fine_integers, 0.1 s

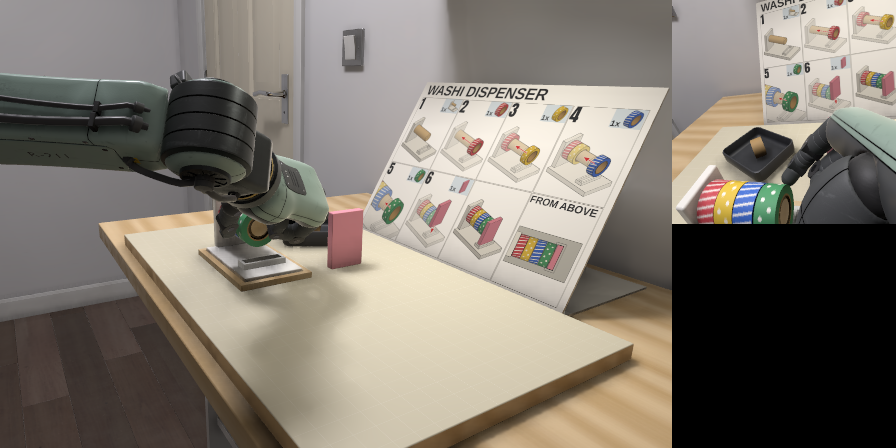R 483 -25 83, 8 75 -66, 100 -10 0, 40, tips 19 15 149, 19 96 150, 8 53 80, -14 50 71. Camera 164 -592 263, 59 76 -27, 79 -61 3
48335,-2513,8295,-18129,-16410,-8230,4010,1895,1541,14872,1949,9590,15019,806,5332,8010,-1417,5041,7065

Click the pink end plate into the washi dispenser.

48332,-2522,8292,-18129,-16409,-8229,4405,1971,1311,14871,1962,9931,15016,806,5332,8710,-1317,4941,7765
